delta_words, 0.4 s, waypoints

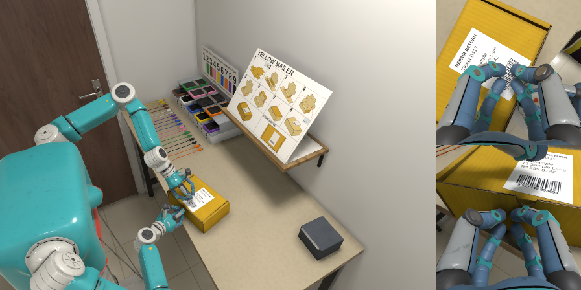R -163 1005 742, 48 31 82, 50 67 -55, 13, tips 0 -13 123, 13 0 123, 0 13 123, -13 0 123. L -118 928 764, 57 79 -23, 27 -45 -85, 13, tips 0 13 123, 13 0 123, 0 -13 123, -13 0 123. Base. Camera 1900, 0 65 76, 100 0 0

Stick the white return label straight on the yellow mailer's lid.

R right 18 up 1 near 40 ccw 4 open 1t500500500i501500500m500501500r500500500 L right 0 tipaway 0t500500500i500500499m500499500r500500500
